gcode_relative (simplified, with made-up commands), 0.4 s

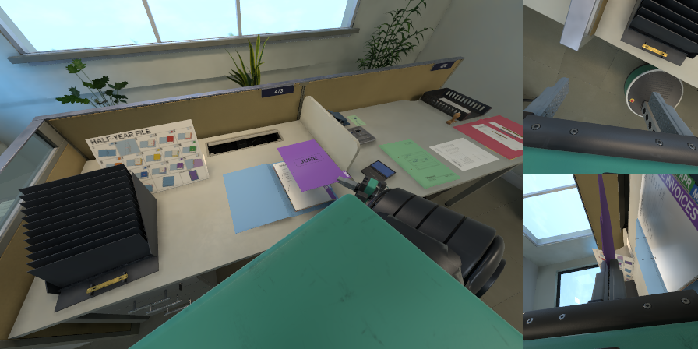R 305 -565 148, 95 30 -8, -8 -2 -100, 0. L 480 537 433, 0 0 -100, 0 -100 0, 110. Base. Head -34 50. Camera 116 -42 720, 53 -36 -77, -56 -83 0

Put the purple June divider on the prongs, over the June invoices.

T1 G91 G1 X-10.6 Y2.5 Z-35.6
T2 G91 G1 X0.1 Y0.3 Z-0.2
